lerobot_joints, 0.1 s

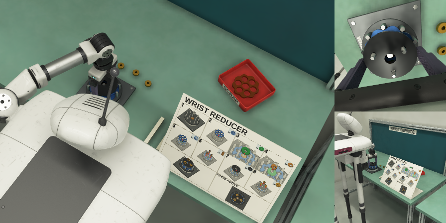R joints -101 101 81 127 75 91 64, 541 222 89, 0 0 -100, 100 -1 0, 101. Torso joints 594. Base. Camera -302 -385 1791, 44 18 -88, 50 -86 7
{"j1.pos": -101.5, "j2.pos": 101.1, "j3.pos": 80.6, "j4.pos": 126.9, "j5.pos": 75.4, "j6.pos": 90.7, "j7.pos": 64.1, "grip.pos": 92, "t1.pos": 594.1, "forward.pos": 0.0, "left.pos": 0.0, "turn_left.pos": 0.0}

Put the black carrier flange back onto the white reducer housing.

{"j1.pos": -101.5, "j2.pos": 101.1, "j3.pos": 80.6, "j4.pos": 126.9, "j5.pos": 75.4, "j6.pos": 90.7, "j7.pos": 64.1, "grip.pos": 100, "t1.pos": 594.0, "forward.pos": -0.2, "left.pos": 0.1, "turn_left.pos": 0.0}
